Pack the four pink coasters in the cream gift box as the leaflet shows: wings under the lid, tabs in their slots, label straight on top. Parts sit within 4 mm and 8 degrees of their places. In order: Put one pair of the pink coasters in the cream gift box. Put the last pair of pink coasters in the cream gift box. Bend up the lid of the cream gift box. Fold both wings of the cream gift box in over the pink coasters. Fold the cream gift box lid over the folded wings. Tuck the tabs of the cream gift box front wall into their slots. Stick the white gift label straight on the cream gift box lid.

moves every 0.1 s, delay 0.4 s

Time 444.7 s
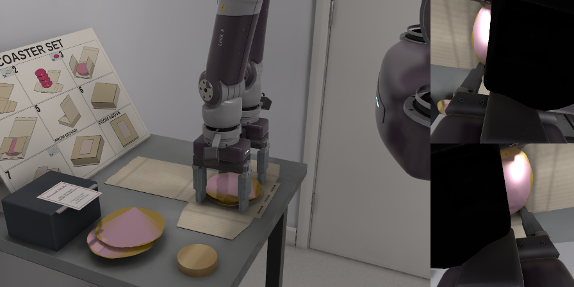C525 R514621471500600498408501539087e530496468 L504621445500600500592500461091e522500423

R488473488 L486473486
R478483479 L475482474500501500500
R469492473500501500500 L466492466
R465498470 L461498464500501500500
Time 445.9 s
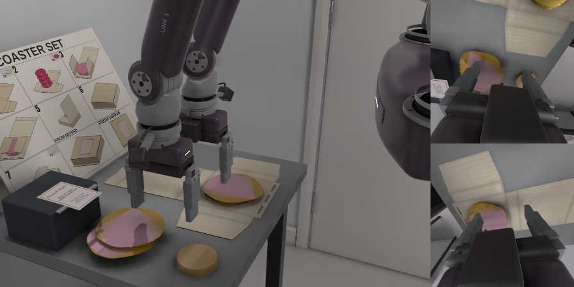C525 R491610452501600499409501541094e527493453 L478610419500600501591500459094e507491401

R480500483 L478500478500501501500
R494500494 L493500492
hold
hold
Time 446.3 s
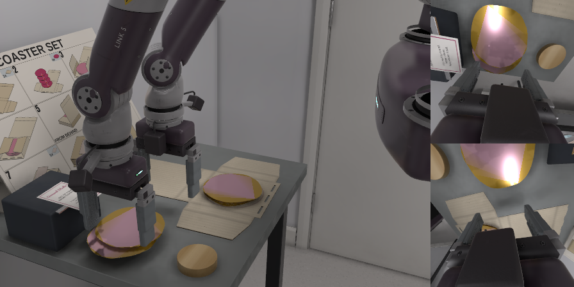C525 R476609439501600500409500542094e523502446 L461610404501600501590500457094e499496390

hold
L500499500
hold
R500500500
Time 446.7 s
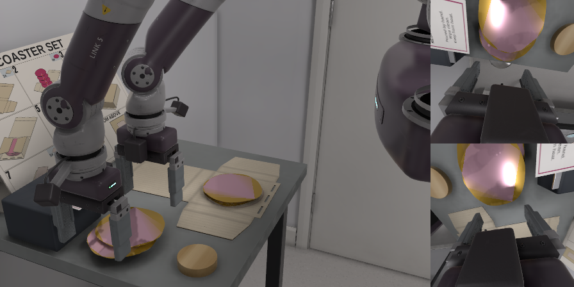C525 R471610435500600499410500543094e522506443 L455610398500600502590501457094e497498385

hold
hold
hold
R503506499500503500481 L500508501500502500481
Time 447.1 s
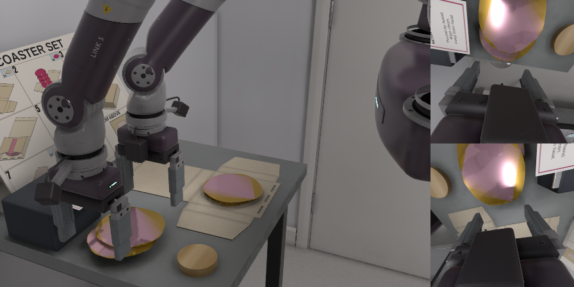C525 R471610435500600499410500543094e522506443 L455610398500600501590501457094e497498386

R504513497500505501500 L499517502500504500500
R503518498500504501500 L499520502
R502517499 L501517502
R499510495 L503510503
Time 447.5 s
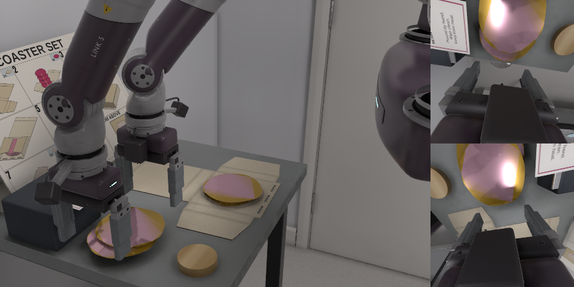C525 R471610435500600499410500543094e522507443 L455610398500600501590501457094e497498386

R496502490 L504503506
R494499487 L505499507
R494499487 L505499507
R494499487500500500500 L504499508
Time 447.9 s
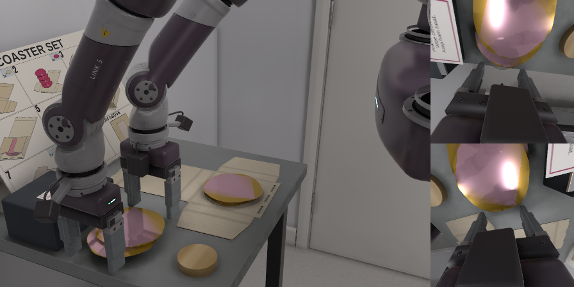C525 R471617434499600499412500548075e522512442 L454618399500600501588500453075e495505386

R494499488 L504499508
R495499491 L504499506500500500500
hold
hold
